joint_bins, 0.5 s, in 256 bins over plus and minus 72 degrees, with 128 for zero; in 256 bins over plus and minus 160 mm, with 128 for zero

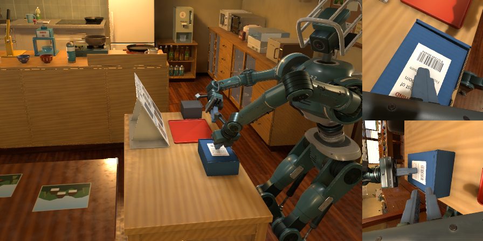R joints 43 60 -51 104 -61 52 8, 459 -147 219, 15 87 -47, 26 -50 -83, 12. L joints 113 21 -142 99 -30 14 -51, 485 25 162, 15 -57 -81, -97 -25 -1, 0. Torso joints 355. Base. Camera 864 1282 847, -15 -90 -40, -99 16 3

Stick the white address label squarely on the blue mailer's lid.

128 128 128 128 128 128 128 28 128 117 129 125 130 125 135 0 128 128 128 128
